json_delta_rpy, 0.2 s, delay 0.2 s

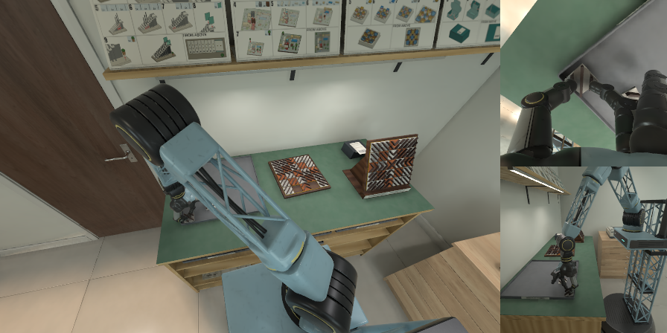R 555 383 50, -1 0 -100, 73 -69 -1, 21, tips 0 -24 176, 30 111 168, 0 20 178, -30 114 165. Base. Head -14 47. Camera 18 185 919, 66 -17 -73, -24 -97 0

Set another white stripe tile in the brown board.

{"arm": {"position": {"x": 1.4, "y": -26.3, "z": 16.7}, "grip": 0.04, "index": {"index_x": 0.0, "index_y": -6.2, "index_z": 3.2}, "ring": {"ring_x": 0.0, "ring_y": -4.5, "ring_z": 3.4}}}
